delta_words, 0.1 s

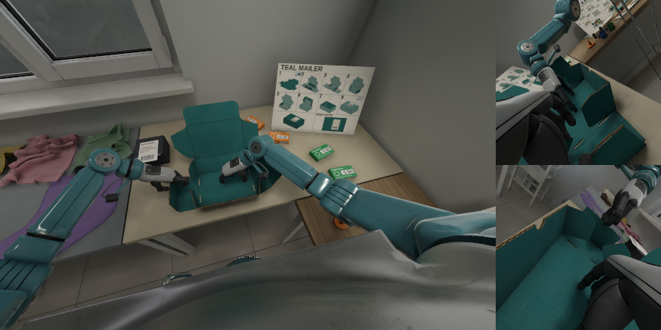R -61 600 334, -1 100 1, -100 -1 -8, 53, tips 16 -1 124, 15 91 126, 6 44 70. L -261 544 273, 13 99 4, -97 13 -22, 29, tips 15 -17 108, 16 -80 110, 6 -44 74. Base. Head -13 56. Camera 617, 0 82 57, 100 0 0

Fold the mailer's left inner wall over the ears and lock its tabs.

R right 4 down 16 near 1 tipright 1 close 4t499504501i500500500m500500501 L down 6 away 1 tipaway 0 open 5t499505503i500500500m500500500 B500500500
